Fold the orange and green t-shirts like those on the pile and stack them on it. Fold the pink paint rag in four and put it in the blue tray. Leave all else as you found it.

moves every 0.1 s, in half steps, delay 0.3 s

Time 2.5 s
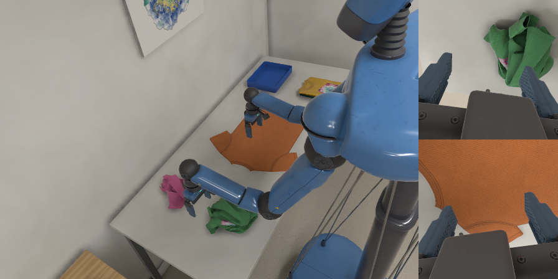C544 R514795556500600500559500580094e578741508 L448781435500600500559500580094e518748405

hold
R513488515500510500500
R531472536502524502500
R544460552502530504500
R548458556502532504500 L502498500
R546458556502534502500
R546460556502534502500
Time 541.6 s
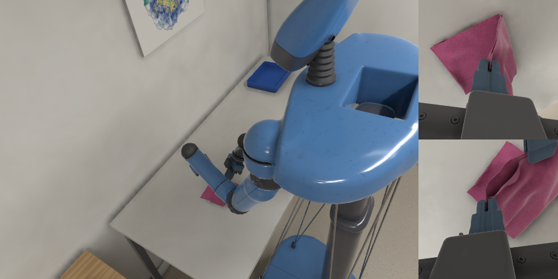C544 R472804481451583475468509594003e577771478 L452804493521596520586472543003e490760420

R491522485500498500500 L491522485
R493522487 L491522485
R493522487 L491524485500498500500
R491522485 L491524485
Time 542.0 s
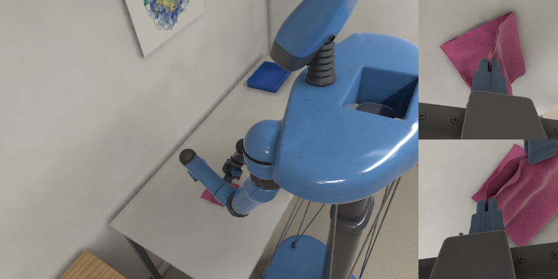C544 R469809477451583475467509594003e577771478 L450809490521595521585471544003e490761418

R491522485500498500500 L491524485
R493524487 L491524485500498502500
R495526490500498500500 L493524487
R495526492 L495524490
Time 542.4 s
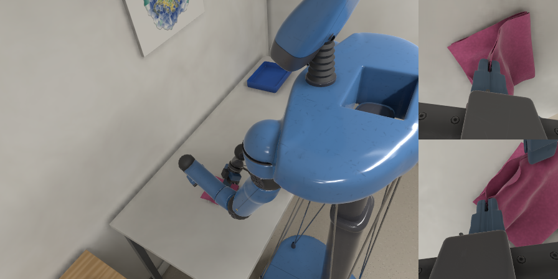C544 R467814474451583474466509594003e575771478 L448814486521595521585471545003e490762416

R495526492 L495526492
R497524492 L495526492
R498514496 L496516496500498500500
R500504500500498500500
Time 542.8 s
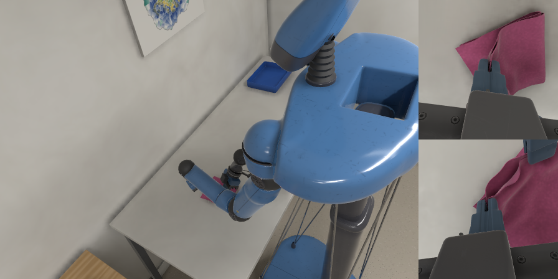C544 R466820472451583474466509593003e574771479 L447820484521596521585472545003e491763415

L500498500500500500500
hold
hold
R498502498 L500506500
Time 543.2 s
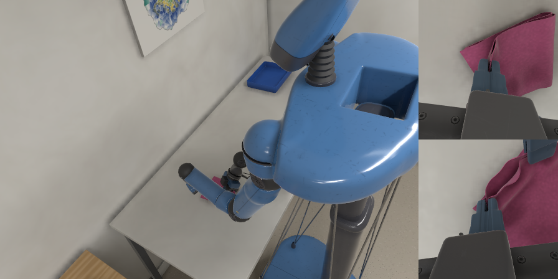C544 R466822471451583474465509593003e574771479 L446822483521596521584472546003e491763414

R498506496 L498512498
R498506494 L498514496
R498506496 L498514496
R498508496 L496514496
R498508496 L496514496
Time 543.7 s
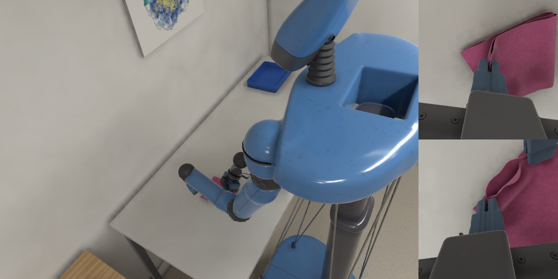C544 R466823471451583474465509593003e574771479 L446824483521596521584472546003e490763414

hold
L500504500
hold
hold
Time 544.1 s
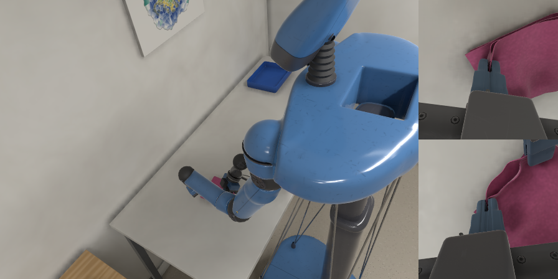C544 R465825470451583474465509593003e573771479 L445827482521596521584472546004e490762414

L500500500500500500516
hold
hold
hold
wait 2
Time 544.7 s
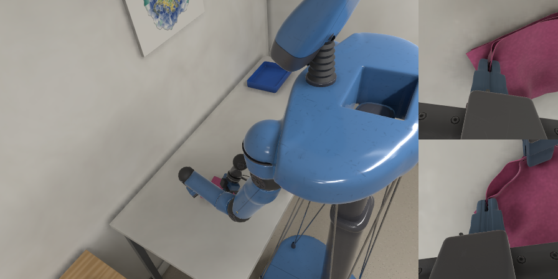C544 R465825470451583474465509593003e573771479 L445827482521596521584472545004e490762414

hold
L500500500
hold
L492498497
L485498493
L483498491
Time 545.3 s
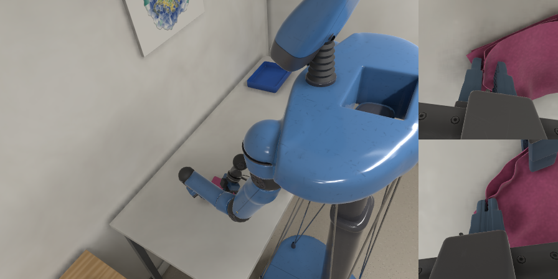C544 R465825470451583474465509593003e573771479 L445827482521596521584472546020e490762414

L483498491
L483498491
L483498491
L481498491
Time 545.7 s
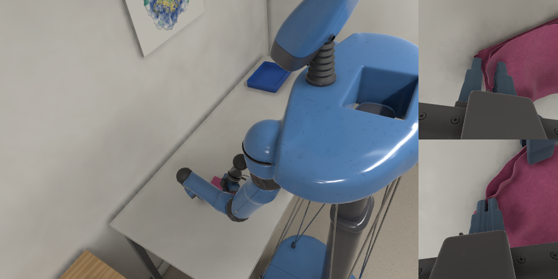C544 R465825470451583474465509593003e573771479 L442827481521596521584472546020e488762414

L481498491
L479492488
L477482488
L475470488
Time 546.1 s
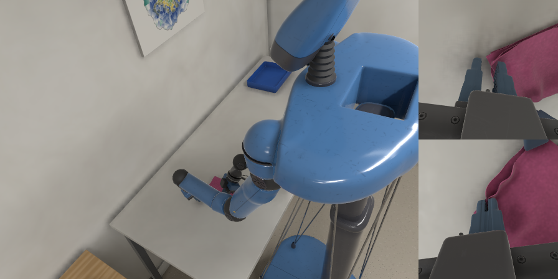C544 R465825470451583474465509593003e573771479 L438826478521596521584472546020e486761415

L475462484
L476458474500498502500
L477458460500496506500
L480460440499494510500
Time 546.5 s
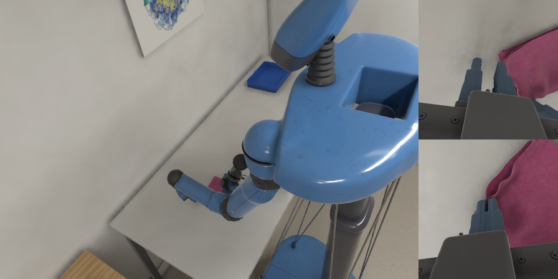C544 R465825470451583474465509593003e573771479 L433821476521596521584472546020e483760414

L484462427501492512500
L486462423501492514500
L486462421501492514500
L486462421501492514500
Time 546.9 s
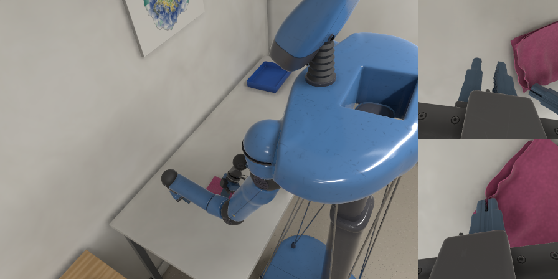C544 R465825470451583473465509593003e573771479 L428812465514597522584476549020e487763407

L484462423499492514500
L484460423499492514500
L486462427501492512500
L491478455
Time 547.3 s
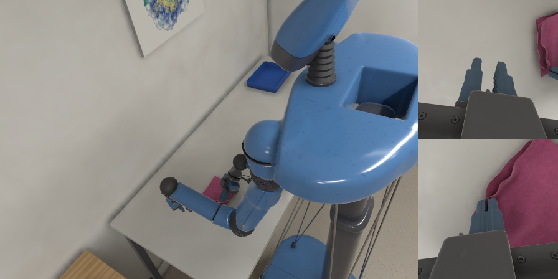C544 R465825470451583474465509593003e573771479 L424804447502597524583485554020e493767399

L497494486
R500500500
hold
hold
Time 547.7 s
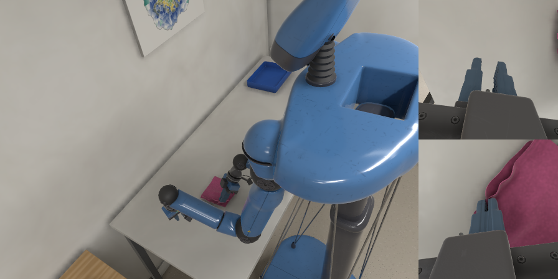C544 R465825470451583474465509593003e573771479 L422797435494597524581490557020e496768396

L502500500500500502500
hold
R500500498508506495500
R500502498517514487500
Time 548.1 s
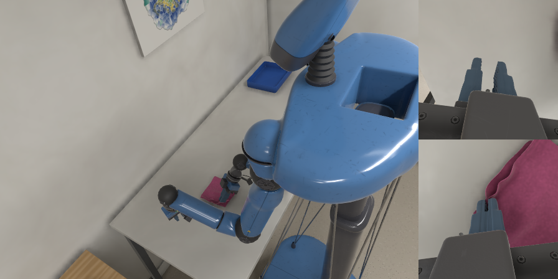C544 R465825470451583474465509593003e573771479 L422797435494597524581491557020e496768396

R500500498521516484500
R500500498523516484500
R500500498523518484500
R502500498523518482500
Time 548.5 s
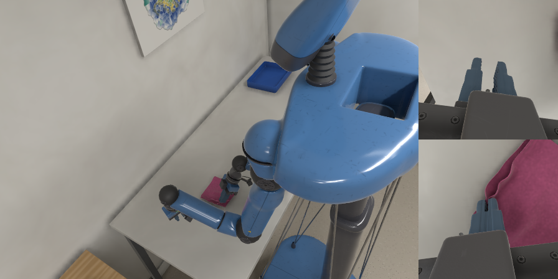C544 R465825470455588484472503596003e571770478 L422797435494597524581491557020e496768396

R502498498523518482500
R502498498521518484500
R500500498523512484500
R500500498527506484500
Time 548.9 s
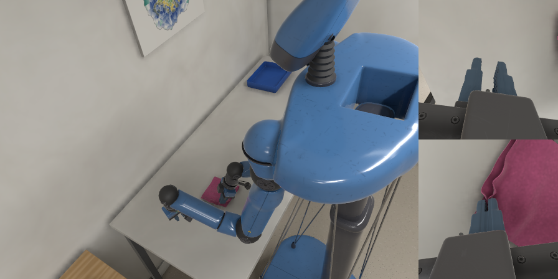C544 R465825469467594505484489598003e563770476 L422797435494597524581491557020e496768396

R500500496527504484500
R500500496527502482500
R500500498527502482500
R500500498527502484500
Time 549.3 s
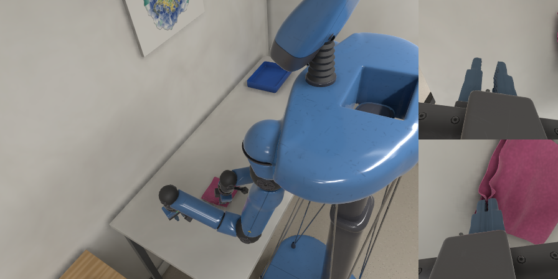C544 R465825469479594526490472595003e554768473 L422798435494597524581491557020e496768396

R500498498519502489500
R500498498
hold
hold
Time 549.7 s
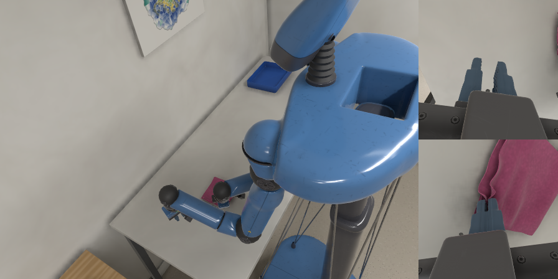C544 R465825468492589545487454588003e545765468 L422798435494597524581491557020e496768396

R500500500500500500513
R500500500
hold
hold
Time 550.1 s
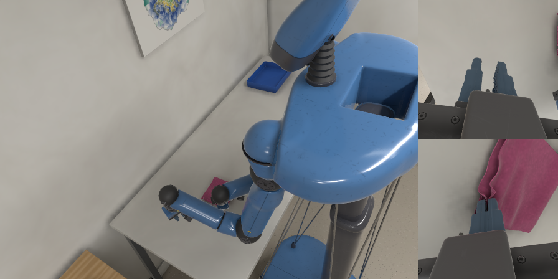C544 R466825468492589546487454588003e545764467 L422797435494597524581491557020e496768396

hold
hold
hold
hold
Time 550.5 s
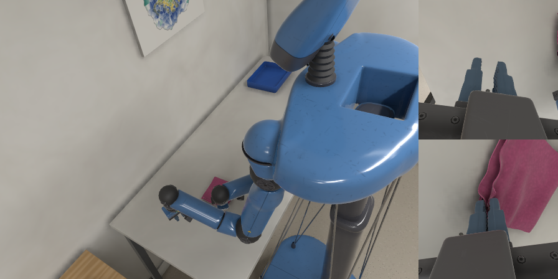C544 R465825468493589546487453587016e545764467 L422798435494597524581491557020e496768396

hold
R500498494
R503496486
R504496480
R504496478
R504498478
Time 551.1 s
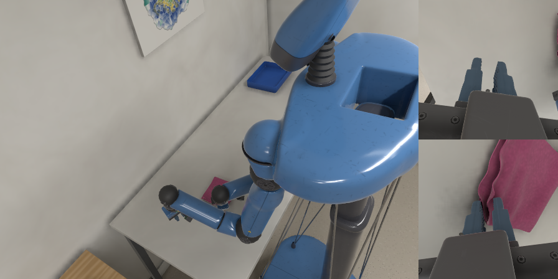C544 R466825467493588546487453587016e545764467 L422798435494597524581491557020e496768396

R504498478
R504498480
R504498480
R503488484496502502500
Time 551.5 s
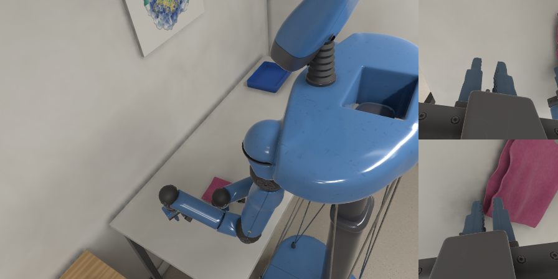C544 R466824462492588546487453587016e544764465 L422798435494597524581491557020e496768396

R503476490488508505500
R504464496481514507500
R502452504477518508500
R500448506475518510500
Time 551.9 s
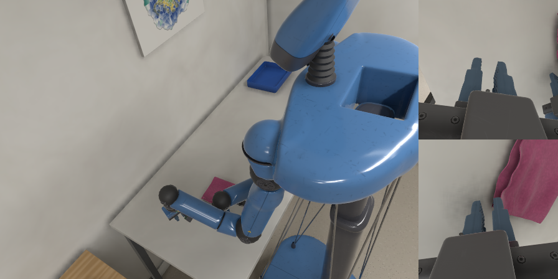C544 R467822458492589544488455589016e545764465 L422798435494597524581491557020e496768396

R502450506475518510500
R500466504483512507500
R500486502
hold
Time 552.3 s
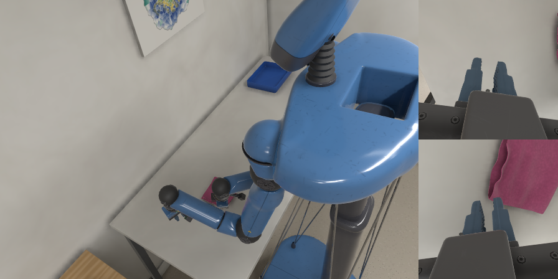C544 R467812459490595528503472596016e548766469 L422798435494597524581491557020e496768396

hold
hold
hold
R503500534492510501519
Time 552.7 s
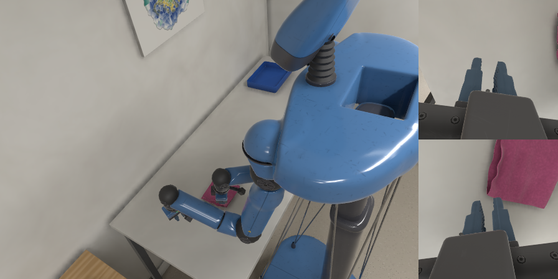C544 R467809459489596524507477597016e548766470 L422798435494597524581491557020e496768396

R507500571484520501500
R510502585480522500500
R510500585480520500500
R510500585482520499500
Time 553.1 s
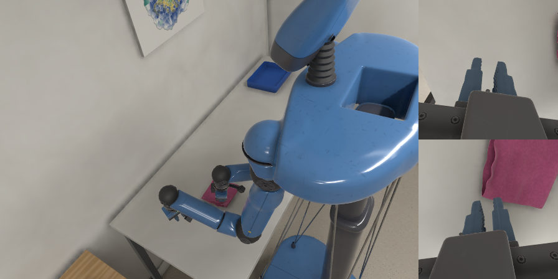C544 R468809467491598519514482597022e550767473 L422798435494597524581491557020e496768396

R510502581482522499500
R511516571482524501500
R509532563484528501500
R509538561484530501500
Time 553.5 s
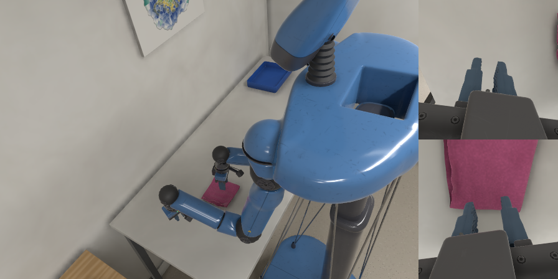C544 R470809486493600505530497595035e552768479 L422798435494597524581491557020e496768396

R510536557484528501500
R507522535492516501500
hold
hold
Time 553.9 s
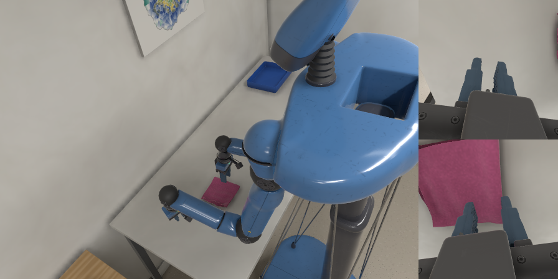C544 R472817499492599493550510586035e554768484 L422798435494597524581491557020e496768396

R498498498500500500500
hold
R500504500
R498520498500498498500
